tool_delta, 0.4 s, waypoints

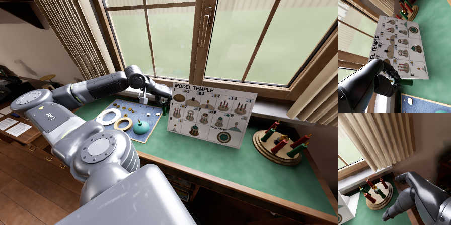R 607 380 115, -47 60 65, 83 4 56, 96, tips 15 -12 123, 21 106 124, 4 106 125, -13 107 122, -28 104 102. L -46 382 477, -6 95 30, -98 0 -20, 10, tips 15 -32 124, 24 -56 126, 6 -59 126, -10 -43 56, -22 -41 51. Base. Head 54 41. Camera 582, -3 68 73, 100 4 0

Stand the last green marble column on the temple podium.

R493504497501500500500 L503494497499500500490t502484495i498509496m500508496r500501500l501500500 B546431500
